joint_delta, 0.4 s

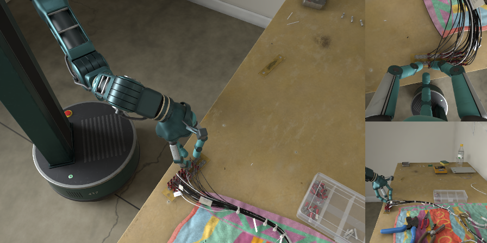R joints 69 58 69 42 -88 116, 397 -571 34, 23 -32 -92, -97 -8 -21, 20, tips 0 -17 153, 18 10 153, -15 9 152. Torso joints 518. Camera 290 -931 731, 14 55 -82, 97 -24 0

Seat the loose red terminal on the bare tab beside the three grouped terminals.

R499506502499494505498t500501499i497499499m499500500
